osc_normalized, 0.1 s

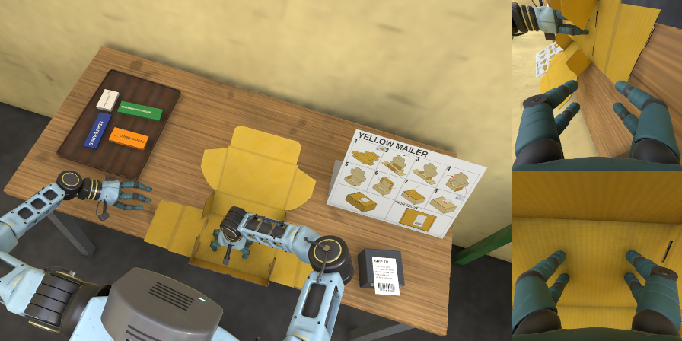R 419 -22 817, 0 0 -100, -10 100 0, 82, tips 19 -50 131, 19 48 132, -19 50 131, -19 -50 131. L 450 284 895, 33 -82 -47, -14 45 -88, 50, tips 18 33 132, 19 -33 131, -19 -33 131, -19 33 131. Base. Camera 20 -93 2085, 48 6 -88, 30 -95 10

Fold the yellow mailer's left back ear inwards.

[-0.035, -0.015, 0.026, -0.004, -0.002, -0.031, -0.51, 0.000, 0.000, 0.000, 0.000, 0.000, 0.000, 0.000, 0.000, 0.000, 0.000, 0.000, 0.000, 0.000, 0.000, 0.000, 0.000, 0.000, 0.000, 0.11, 0.000, 0.000, 0.000, 0.000, 0.000, 0.000, 0.000, 0.000, 0.000, 0.000, 0.000, 0.000, 0.000, 0.000, 0.000]
